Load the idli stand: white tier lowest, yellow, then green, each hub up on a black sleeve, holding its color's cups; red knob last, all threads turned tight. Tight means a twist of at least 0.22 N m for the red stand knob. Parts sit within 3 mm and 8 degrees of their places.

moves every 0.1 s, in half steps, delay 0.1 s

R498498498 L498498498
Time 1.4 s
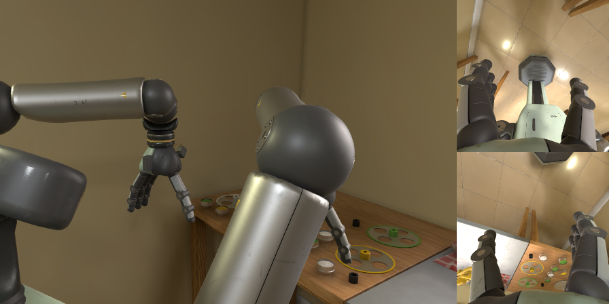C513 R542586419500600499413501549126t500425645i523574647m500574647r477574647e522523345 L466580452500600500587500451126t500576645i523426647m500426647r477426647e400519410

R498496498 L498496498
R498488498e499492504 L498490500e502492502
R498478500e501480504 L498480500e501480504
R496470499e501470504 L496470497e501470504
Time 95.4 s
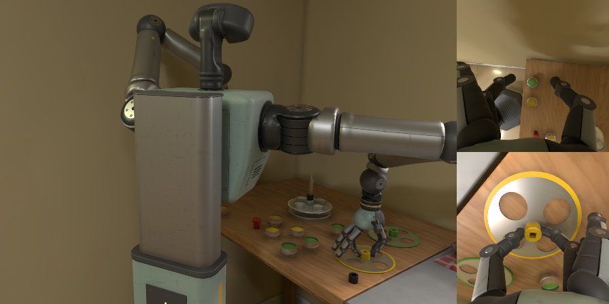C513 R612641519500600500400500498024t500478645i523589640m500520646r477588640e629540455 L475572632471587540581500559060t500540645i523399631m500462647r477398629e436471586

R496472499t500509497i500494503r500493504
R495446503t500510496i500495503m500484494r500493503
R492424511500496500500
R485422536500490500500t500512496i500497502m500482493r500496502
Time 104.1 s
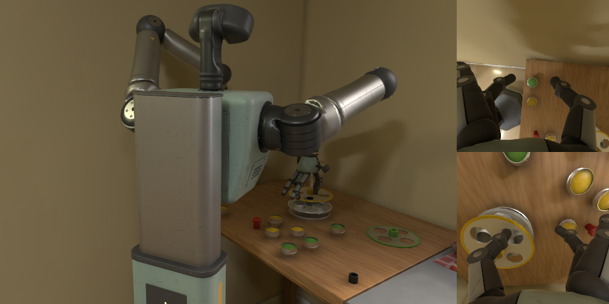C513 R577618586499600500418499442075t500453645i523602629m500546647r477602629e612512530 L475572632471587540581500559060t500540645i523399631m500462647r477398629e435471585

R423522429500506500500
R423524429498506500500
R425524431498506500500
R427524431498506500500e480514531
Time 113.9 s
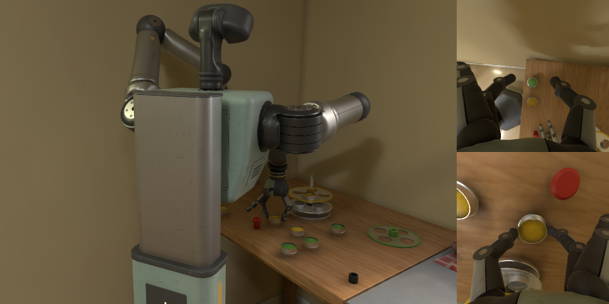C513 R549639585500600500413500549047t500466645i523602630m500530646r477601630e601531547 L475572632471587540581500559060t500540645i523399631m500462647r477398629e436471586

Rt500511498i500493506m500484496r500494505
Rt500513497i500493505m500484496r500494505
Ri500494505r500493505
Ri500493505r500493504
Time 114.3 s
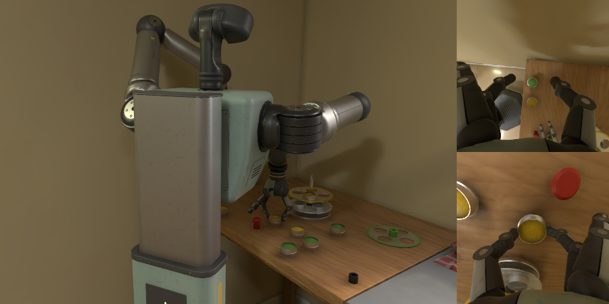C513 R549639585500600500413500549044t500467645i523594636m500529646r477594636e601531547 L475572632471587540581500559060t500540645i523399631m500462647r477398629e436471586

Ri500493504m500483496r500493504
Rr500493504
R498488498i500495503r500494504
R500472498i500493504r500494503
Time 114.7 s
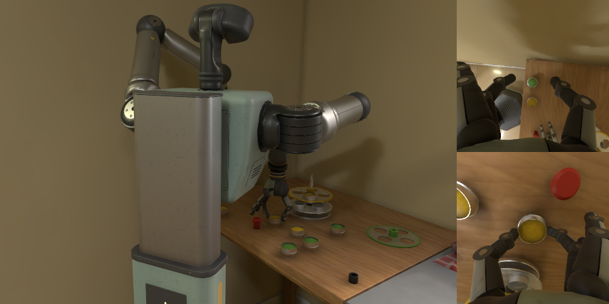C513 R549638585500600500413500549044t500467645i523587641m500529646r477585641e602531547 L475572632471587540581500559060t500540645i523399631m500462647r477398629e436471586

R502446502t500511498r500494503
R505424511i500496502r500494503
R517422535e493450495
R530430561i500498501
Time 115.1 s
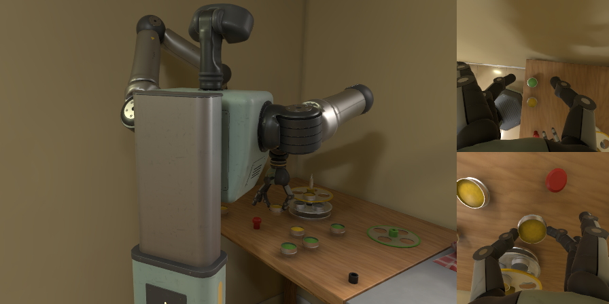C513 R550626587500600500413500549044t500467645i523581644m500529646r477579644e602525546 L475572632471587540581500559060t500540645i523399631m500462647r477398629e436471586

R538438576
R541442582
R545444585e463470519
R549450583e453462522
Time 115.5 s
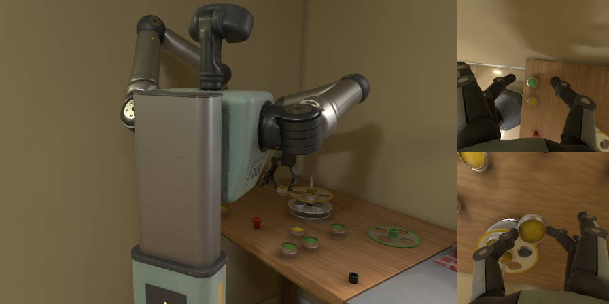C513 R559613604499600499413500549044t500467645i523580645m500529646r477578645e599517546 L475572632471587540581500559060t500540645i523399631m500462647r477398629e436471586

R557458583502498498500e448470525
R564468577e450490529
R572484562
R579500541502504500500
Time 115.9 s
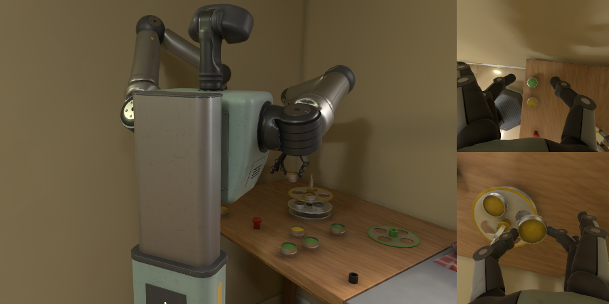C513 R571606622500600500412500548044t500467645i523579645m500529646r477578645e589511551 L475572632471587540581500559060t500540645i523399631m500462647r477398629e435471585

R585518514502510500500
R579530495502512500500
R561524498500510498500
R535510509
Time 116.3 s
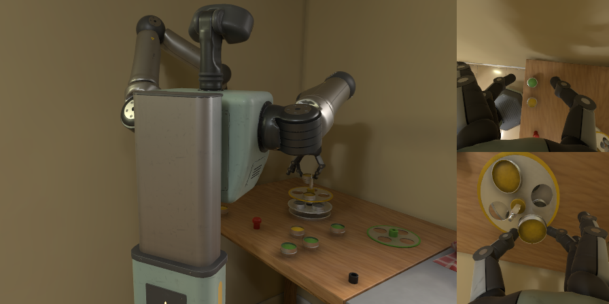C513 R589610625499600500416500554044t500467645i523579645m500529646r477578645e590516552 L475572632471587540581500559060t500540645i523399631m500462647r477398629e435471585

R511502508
hold
R498498498
hold
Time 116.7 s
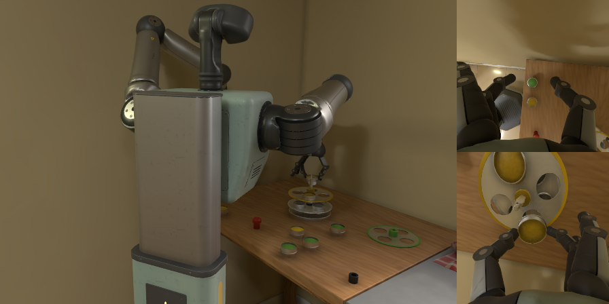C513 R592611627500600500416501555044t500467645i523579645m500529646r477578645e589518554 L475572632471587540581500559060t500540645i523399631m500462647r477398629e435471585

R501500496502500500500
R501506496
R500514498
R498524498
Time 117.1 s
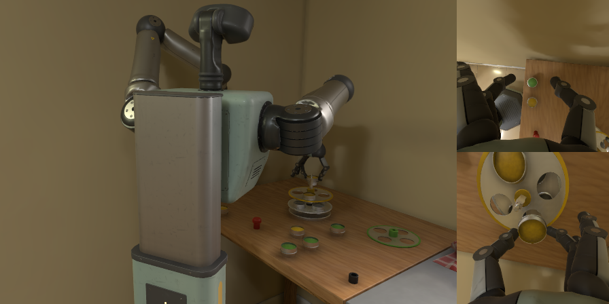C513 R592612627500600500416500555044t500467645i523579645m500529646r477578645e589518553 L475572632471587540581500559060t500540645i523399631m500462647r477398629e435471585

R498532498
R500534498
R500530498
R501520496
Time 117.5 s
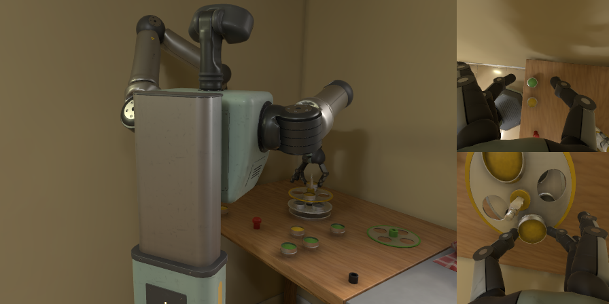C513 R592620627500600500416500555044t500467645i523579645m500529646r477578645e590522554 L475572632471587540581500559060t500540645i523399631m500462647r477398629e435471585

R499510496
R499504496
hold
hold
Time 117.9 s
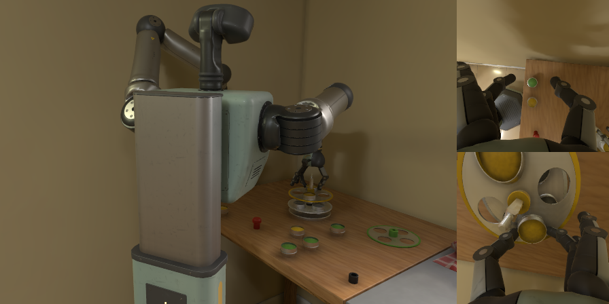C513 R592622627500600500416500555044t500467645i523579645m500529646r477578645e590524555 L475572632471587540581500559060t500540645i523399631m500462647r477398629e435471585

hold
hold
hold
R499496496
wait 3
R501500496t500506499m500491498
Rt500501500m500499500
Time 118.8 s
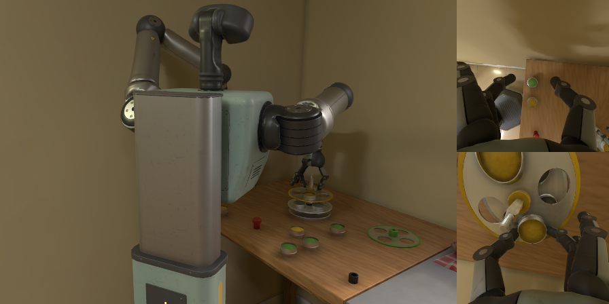C513 R592622627500600500416500555044t500467645i523579645m500529646r477578645e590524554 L475572632471587540581500559060t500540645i523399631m500462647r477398629e435471585

Rt500499500m500501500
R498498498
Rt500499500m500500499
R499494496t500499500m500501500
R499480496t500495500i500502499m500505500r500502499
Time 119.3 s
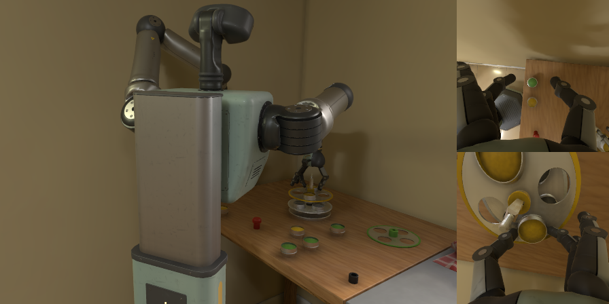C513 R592622627500600500416500555048t500465645i523579645m500531646r477578645e590524554 L475572632471587540581500559060t500540645i523399631m500462647r477398629e435471585

R499464494t500491500i500512493m500509500r500512493
R493460479500494502500t500489500i500517490m500511500r500514492
R485464460500486500500t500489500i500516489m500511500r500514492
R475482432500476500500t500494500i500510492r500511493
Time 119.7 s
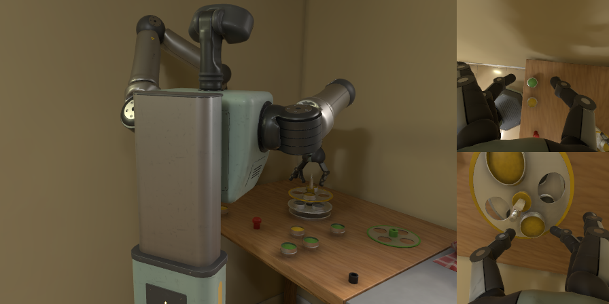C513 R591616625500600500416500553062t500459645i523589639m500539647r477586640e592520552 L475572632471587540581500559060t500540645i523399631m500462647r477398629e435471585

R468500411500468500500r500509493
R463508400500464500500i500504497r500508494
R462510398500462500500t500499500r500506495e546480448
R459512400498460502500
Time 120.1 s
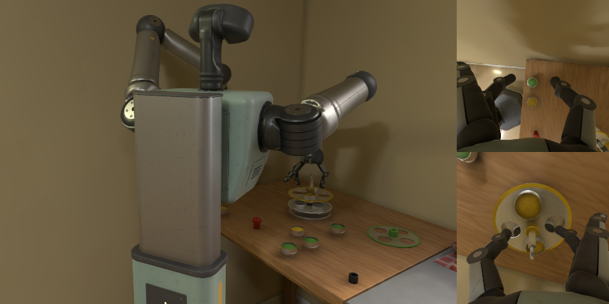C513 R584615605500600501405500530075t500453645i523596635m500546647r477601631e607513537 L475572632471587540581500559060t500540645i523399631m500462647r477398629e435471585

R459516400498460502500i500504496
R463524402498460500500i500504496
R465528404500458500500
R463534404500458500500i500502498e519506476
